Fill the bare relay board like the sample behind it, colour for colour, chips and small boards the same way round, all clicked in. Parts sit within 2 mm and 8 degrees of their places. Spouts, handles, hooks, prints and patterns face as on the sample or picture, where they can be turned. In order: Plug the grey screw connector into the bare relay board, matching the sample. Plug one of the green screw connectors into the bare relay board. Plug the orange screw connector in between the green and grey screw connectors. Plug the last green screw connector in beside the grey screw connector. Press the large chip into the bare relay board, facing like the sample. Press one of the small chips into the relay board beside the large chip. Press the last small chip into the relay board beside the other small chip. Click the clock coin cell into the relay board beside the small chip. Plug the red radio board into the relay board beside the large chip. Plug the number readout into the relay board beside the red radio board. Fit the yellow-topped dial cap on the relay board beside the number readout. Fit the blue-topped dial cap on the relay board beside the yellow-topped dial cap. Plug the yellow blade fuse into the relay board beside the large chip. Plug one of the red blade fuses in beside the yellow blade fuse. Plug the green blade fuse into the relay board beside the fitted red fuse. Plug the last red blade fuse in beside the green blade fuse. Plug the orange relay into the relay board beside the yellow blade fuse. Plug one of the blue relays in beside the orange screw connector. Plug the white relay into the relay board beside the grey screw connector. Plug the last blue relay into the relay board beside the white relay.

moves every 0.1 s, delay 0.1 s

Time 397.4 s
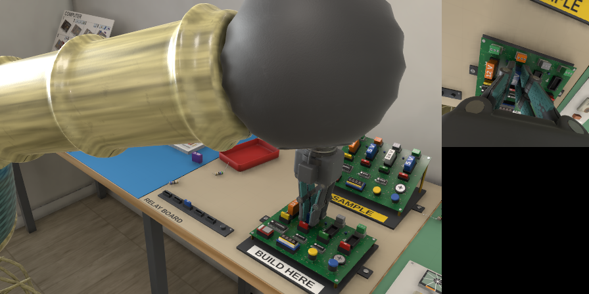C527 R547626417501600500573500431012e514519313

R499501500e499503496
R499499501e500503498
R499498501
hold
hold
R499498501500501500514
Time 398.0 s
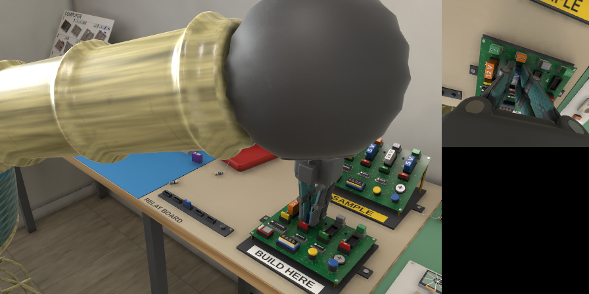C527 R547626417500600500573500431012e514520312

hold
hold
hold
R500500500
R500498500
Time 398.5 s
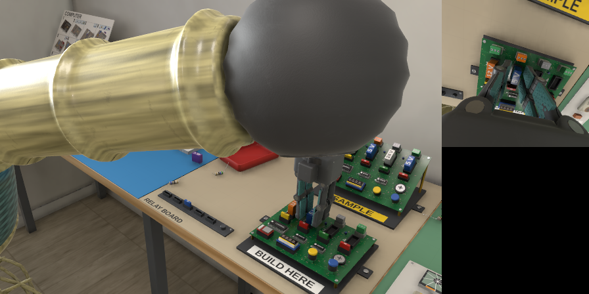C527 R547626417500600500572500431026e514520312

R499493501
R499486502
R501480507
R503477515
R505478526500501500500e506486523
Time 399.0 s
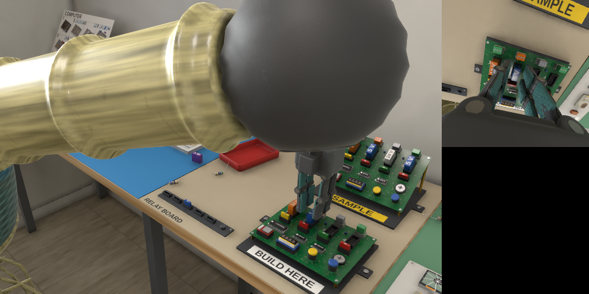C527 R548618420500600500572500431026e513516314

R507481537e510485536
R509484546500502500500e512483547
R510487552500502500500e512483553
R511489554500502500500e510486554
R511489554501502500500e508489553
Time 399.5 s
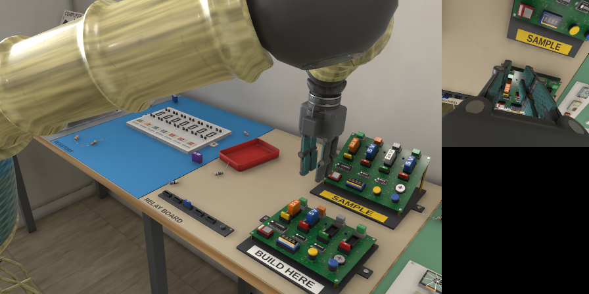C527 R553610442500600500570500429026e519507339

R511490554501502500500e507493552
R511490554501502499500e505495551
R511495552500502499500e504500551
R510502549500502499500e504505550
R509513544501502500500
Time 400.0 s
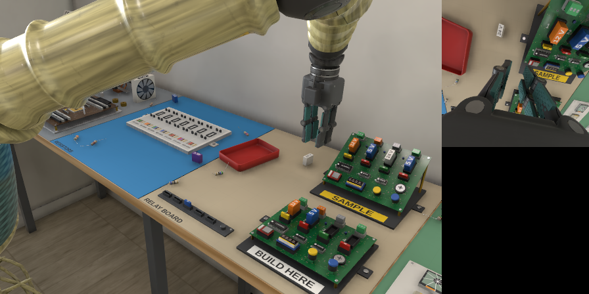C527 R559606471500600499567500426026e522506368

R509525538501502500500
R508533531501502499500
R506535524501502499500e504521528
R504531515e504519519
R502523508501501499500e503513512
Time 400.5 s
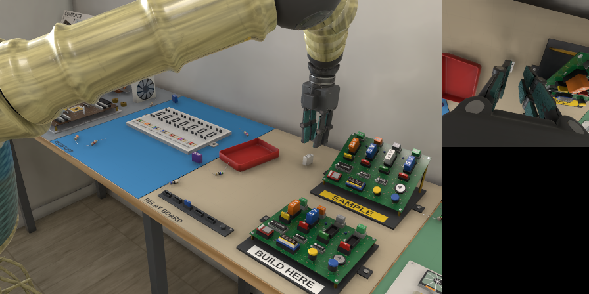C527 R564622490499600500564500423026e524516388

R501513503e502508505
R500506501
hold
hold
R500500500
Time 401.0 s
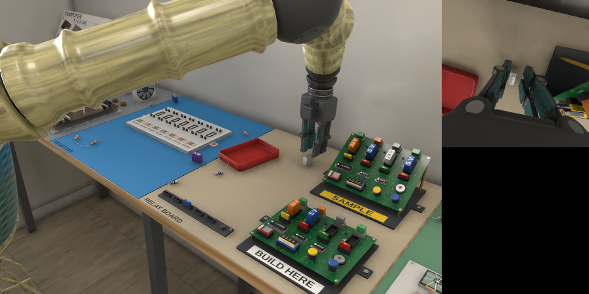C527 R564626491500600501564500423026e525518389

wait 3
R499500499
R497500499
R495502498
R494504497
R494507496
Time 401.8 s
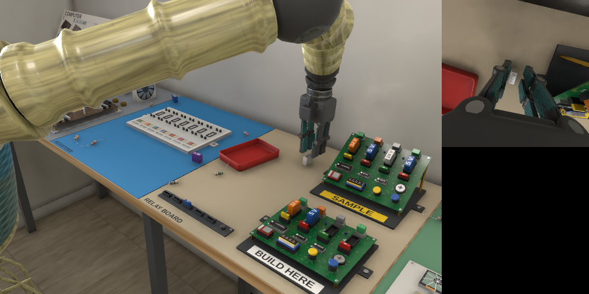C527 R562627489500600500564500423026e525517388

R494510497
R496510498
R498508499
R499504500
R500502500
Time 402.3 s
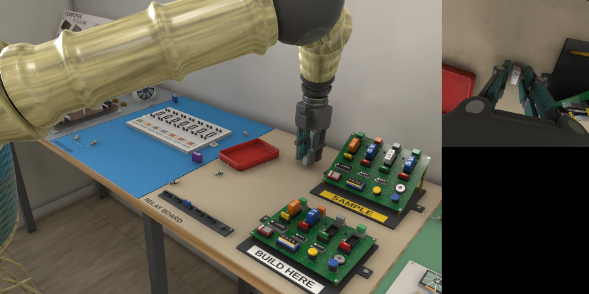C527 R561632488500600501564500423026e525518388

R500501500500499500481
hold
hold
hold
hold
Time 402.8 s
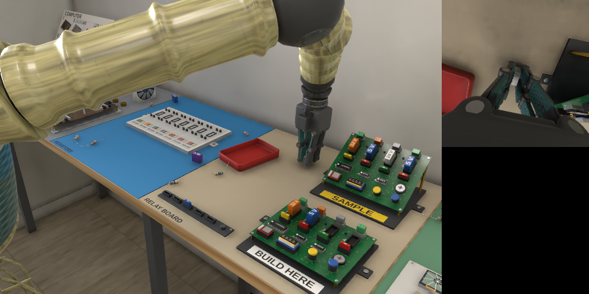C527 R561632488500600501564500424012e525519388

hold
R500497501
R500494500
R499487500e499495496
R499478499e498491493
R499467495e497485488
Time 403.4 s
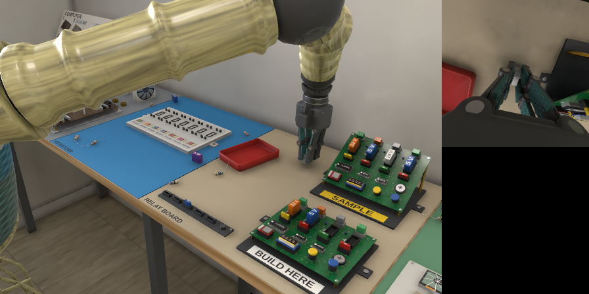C527 R561627488500600501564500424012e525516386

R499460490e496480482
R498457482499499500500e495478475
R498459474e495480469
R498468466499498501500
R498478459500498501500
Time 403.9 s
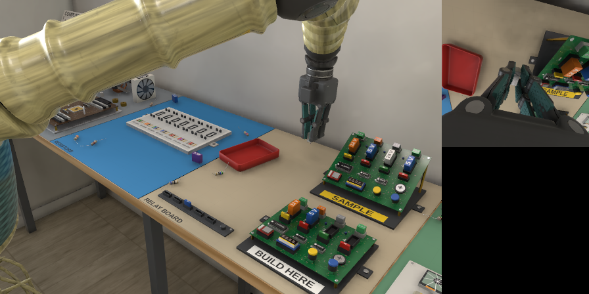C527 R560607479501600500565500424012e522506371

R497491453500498500500
R497502448499498500500e498502450
R497508446499498501500e498508448
R497510445499498501500e495509447
R496511444499498500500e493511447
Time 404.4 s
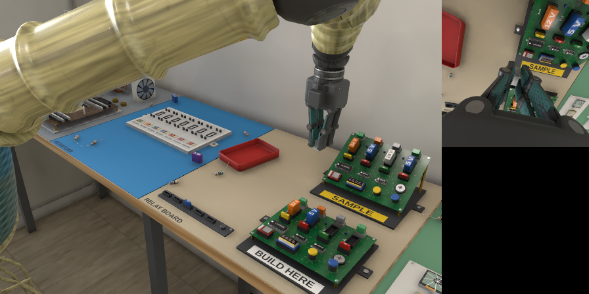C527 R558606452500600501568500427012e520506343

R496510444499498500500e491513447
R497510445e489516447
R497511446499498500500
R497512450
R497513456499499500500
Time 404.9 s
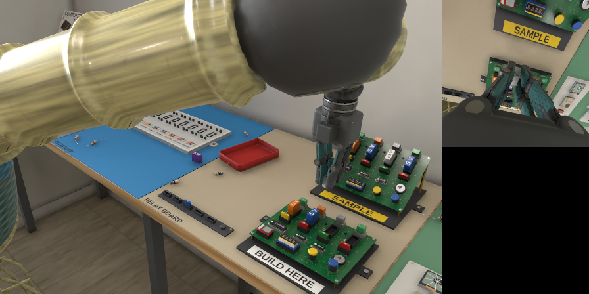C527 R556612419500600501571500430012e513515314

R498515468499499500500
R499517480e496517483
R500517491
R499514497
R499508500
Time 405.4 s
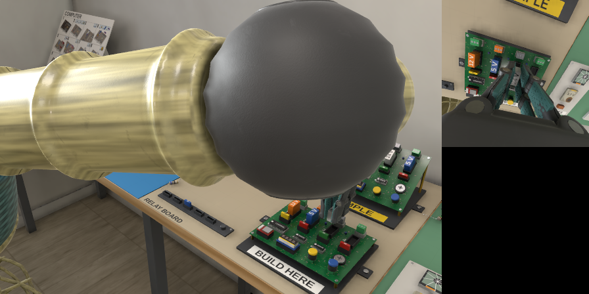C527 R556621409500600500572500431012e511523305

R499503501
hold
hold
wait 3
R500502500500499500500
R500504501
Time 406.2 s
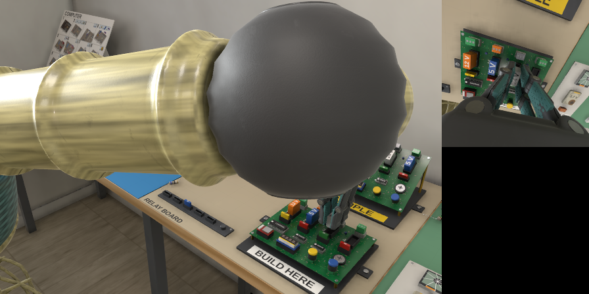C527 R555622409500600500572500431012e511523306

R500504501
R499503501
R499503500
R499503500
R499503499
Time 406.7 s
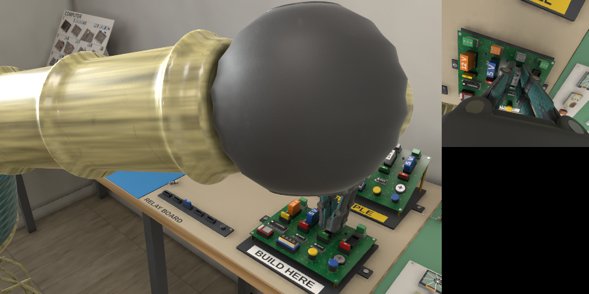C527 R556625409500600500573500431012e512523306

hold
R501502500
R501502502
R499503502
R498503502
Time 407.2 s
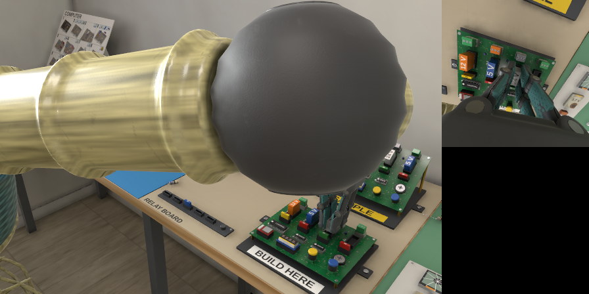C527 R556625409500600500573500431012e512522307

R499505501501499500500
R499507500501498501500
hold
R500506501500499500500
hold
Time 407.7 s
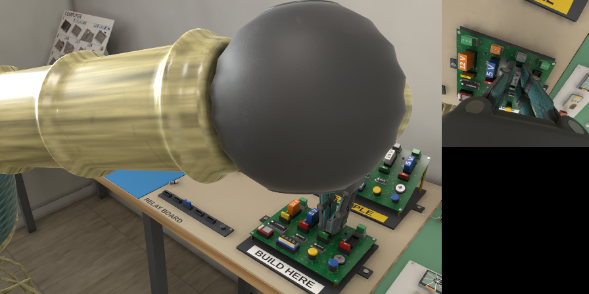C527 R556625409501600500574499433012e512523307

hold
R500514501501501501500
R500521501501502501500
R500522501
hold
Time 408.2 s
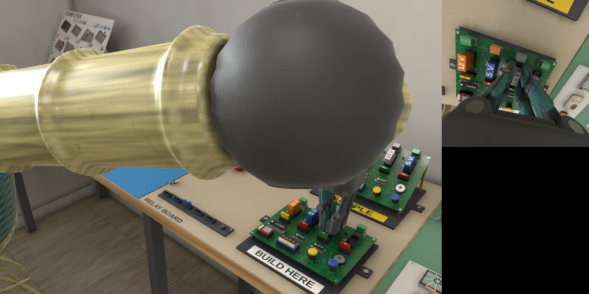C527 R556627409501600500573499432012e512523308

R500512500
R500505500e499505496
R499501500e499504497
R499499501e500501499
hold
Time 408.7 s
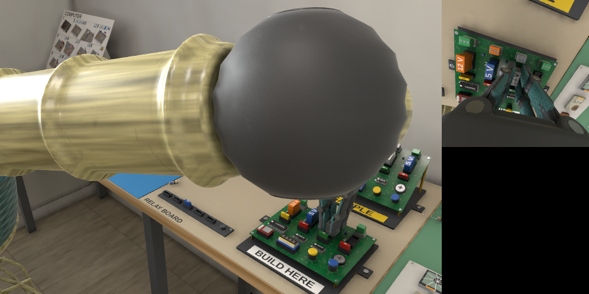C527 R556627409500600500573500432012e512524307

hold
hold
R499498501
R499497501
hold
hold
R499499500500500500500
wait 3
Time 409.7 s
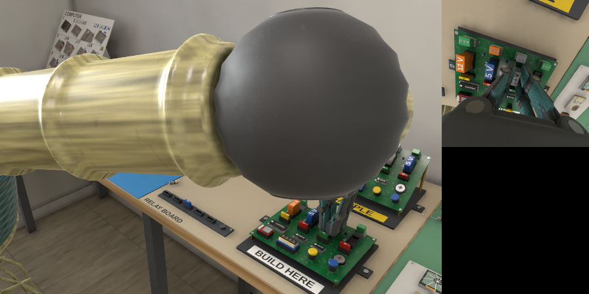C527 R556627409500600500573500432012e512524307

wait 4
R499499500500500500514
hold
hold
hold
R500499501
R500497501
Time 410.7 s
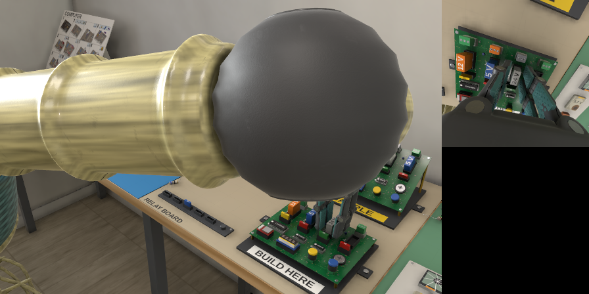C527 R556626409500600500573500432026e512524306

R499493502
R499486503
R497481505
R493478514500498500500
R488479526500495500500
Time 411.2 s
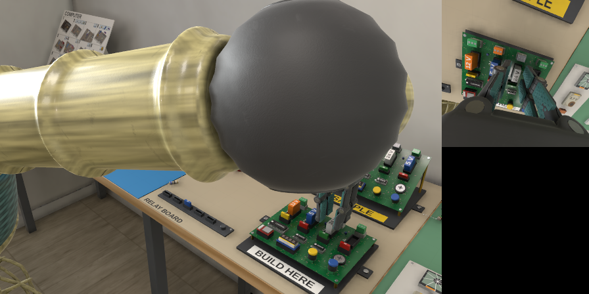C527 R555620411500600501573500432026e511520307

R483484541499492500500e510481532
R478490552499491500500e514481544
R474494559500490500500
R473496561501489500500
R472498562501489500500e511485558
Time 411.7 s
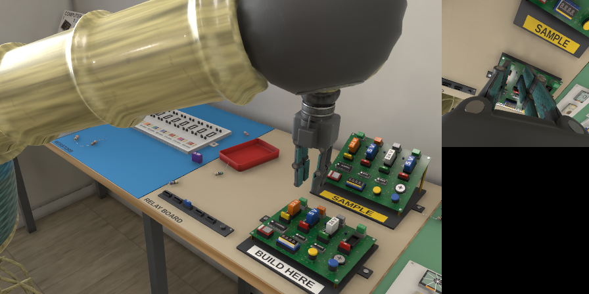C527 R543613440500600500584500446026e518508332

R473500562500489500500e510490559
R473501562501489501500e507491560
R473502563501489500500e505494560
R472502562501489500500e503498561
R473502562501488500500e500500560
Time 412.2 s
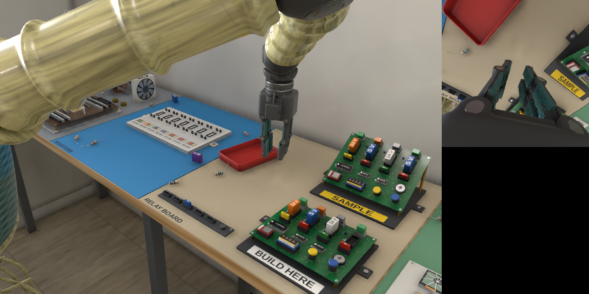C527 R528614474500600499594500465026e522504366

R474502562501488500500e498502560
R474503562501489500500e496505559
R473503562501489500500e493506559
R473503562501489500500e490508559
R474502563501489500500e488510558
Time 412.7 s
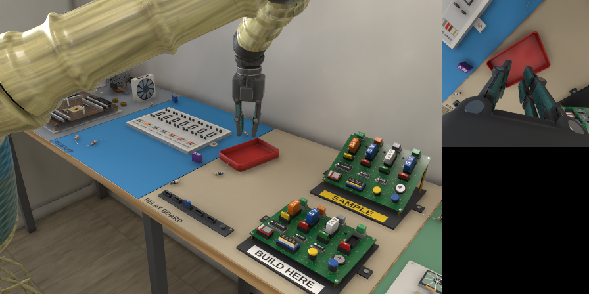C527 R516615504500600500599500484026e519506400

R474502562501489500500e486513557
R474502562501489500500e483514556
R474503562501489500500e481517555
R473503562501489500500e478518555
R474504561501489499500e475519554
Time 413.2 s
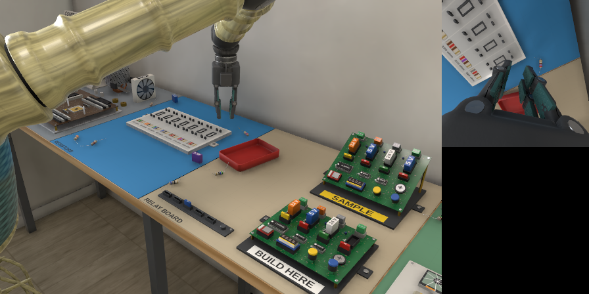C527 R500617542499600499600501507026e509515431

R475504562501489499500e471521554
R475505562501489499500e468524553
R474505562501489499500e464526552
R474505561501489500500e460529551
R475505561501489500500e454531551
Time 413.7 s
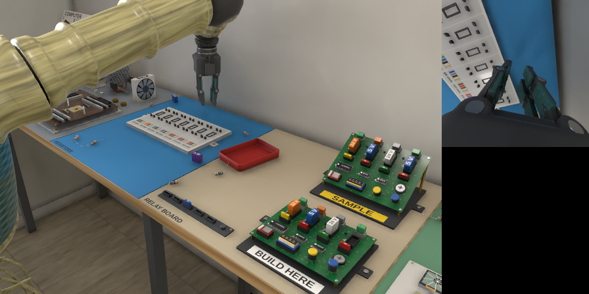C527 R486619576499600499596501528026e490529461

R477507558501489499500e449534550
R479509551501491499500e448534543
R483510541501493499500e451534536
R490509528502495499500
R496509515501497499500
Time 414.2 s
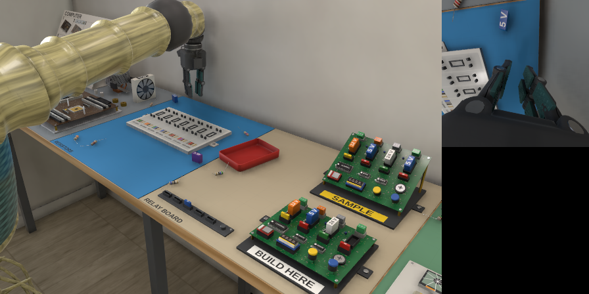C527 R475623600499600499591502542026e464547483

R501505506
R500503502501500499500
hold
hold
hold
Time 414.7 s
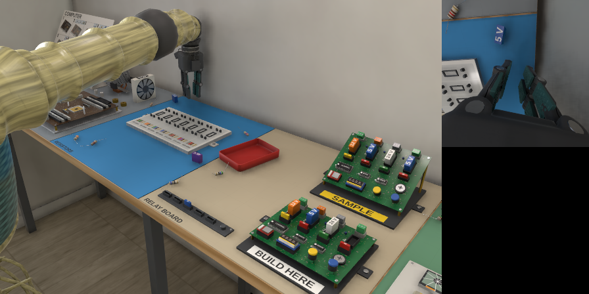C527 R475625602500600500590500543026e461549484

R501500500
hold
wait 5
R500500499
hold
hold
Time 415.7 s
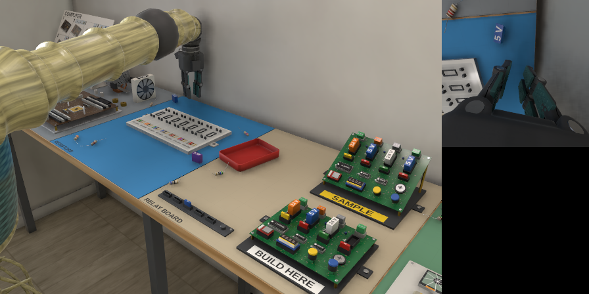C527 R475625602500600500590500543026e462549484

hold
R500494500
R500489500
R500491500
hold
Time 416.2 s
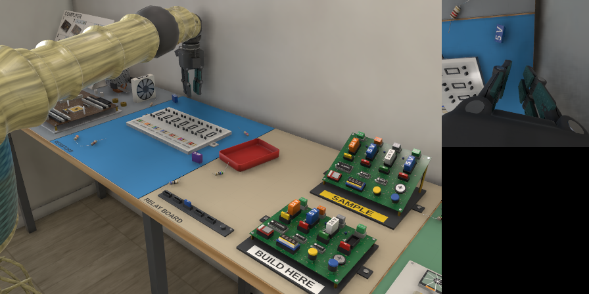C527 R475622602500600500590500543026e462547484

hold
R500500500
B500500501
B500500510
B500500525
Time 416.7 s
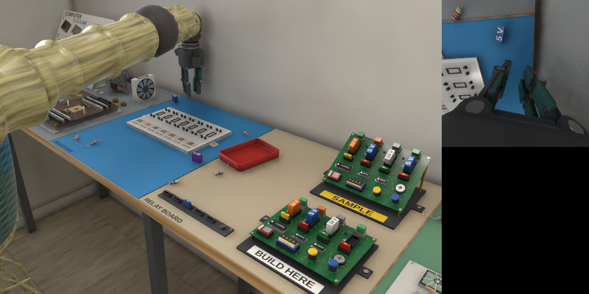C527 R471622605499600500589500545026e461547485

R497501501 B500500533
B500500529
B500500515
R503499498
hold
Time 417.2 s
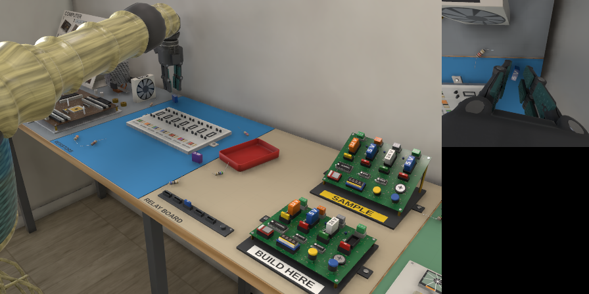C527 R457622612500600500586500551026e454547493

hold
hold
R500499500
hold
hold
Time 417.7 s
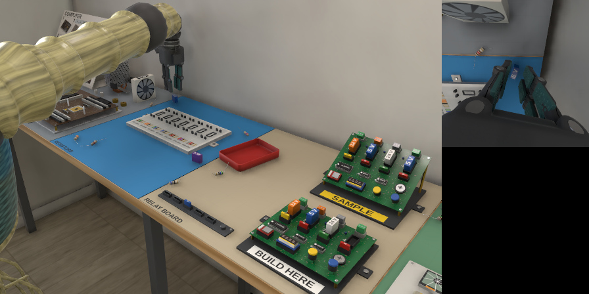C527 R457622612500600500586500551026e454547493

hold
R500501500
R501502499500501500500
R501506498500502500500
R502511497500503500500
R502514497500503500500
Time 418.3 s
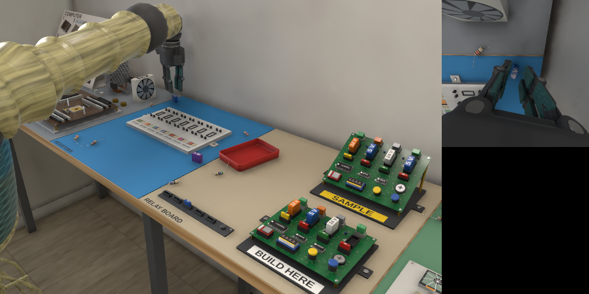C527 R457625611500600500587500549026e455548493

R502515497500503500500
R500512498
R500509499
R500505500
R500503500
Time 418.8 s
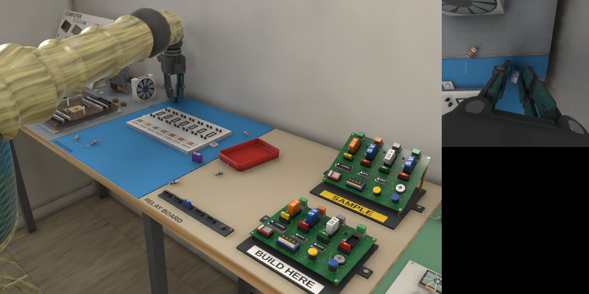C527 R458631611500600500589500546026e456551493

hold
R500500500500500500481
hold
hold
hold
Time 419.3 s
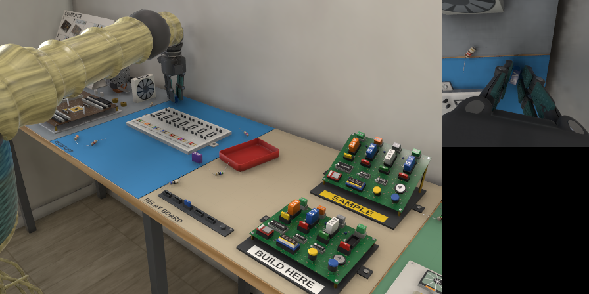C527 R458632611500600500589500546012e455551493

hold
hold
R500498500
R500496499
R500490499
R501484497500501500500
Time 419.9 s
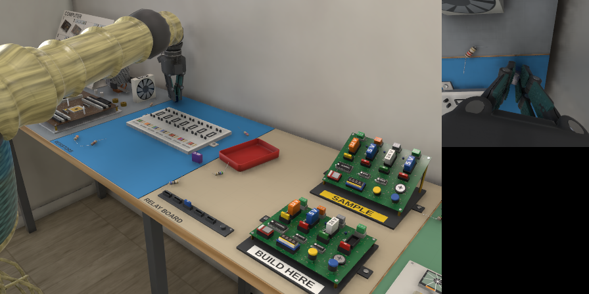C527 R458630611500600500589500546012e456549492

R504478491500502500500
R509475483500503500500e528474485
R516478471500505500500e541469475
R522483459499507501500e549466466
R527488449499509501500e553465458
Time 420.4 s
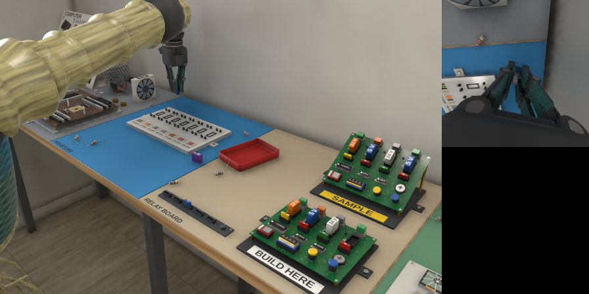C527 R464619598501600500592499539012e473534481

R530492443499510501500e552467454
R531494441499510501500e548471452
R531494440499510501500e543472450
R531495440499510500500e539476450
R531495440499510500500e535478449
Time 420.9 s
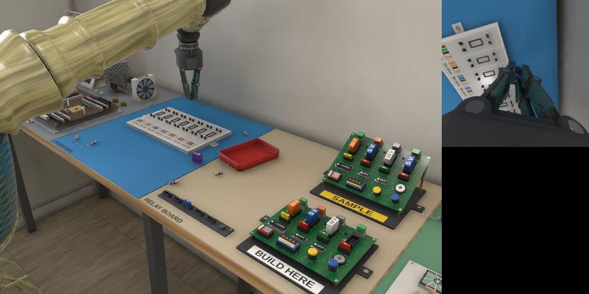C527 R480615566501600501598499521012e499517455

R531496440499510501500e532480448
R532496440499510501500e529482447
R532496440499510500500e526484446
R531497440499511500500e523485445
R531497440499511500500e521488445
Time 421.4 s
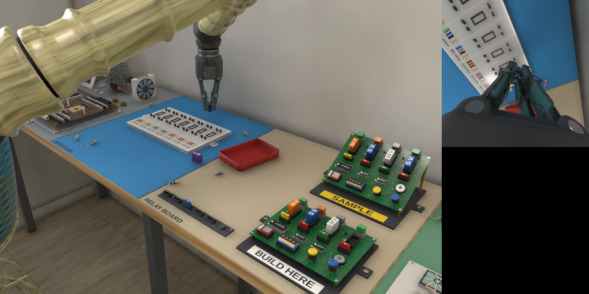C527 R497614533500600501600500502012e514507425

R532497440499510500500e519490443
R532497440499510500500e516492442
R531497440499510500500e514494441
R531497440499510500500e511496441
R532497440499511500500e509498440
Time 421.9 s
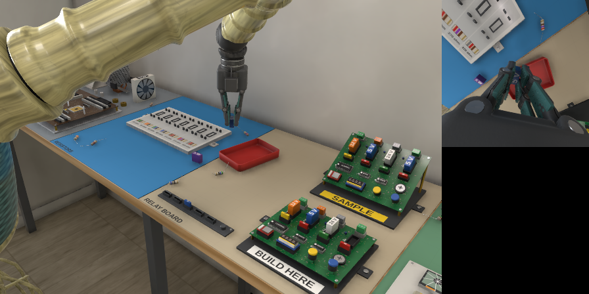C527 R513612500500600501599500483012e522503392

R532498440499511500500e507501439
R532498440499510500500e504503438
R532497439499510500500e501505438
R531497440499510500500e499508437
R531498440499510500500e497512438
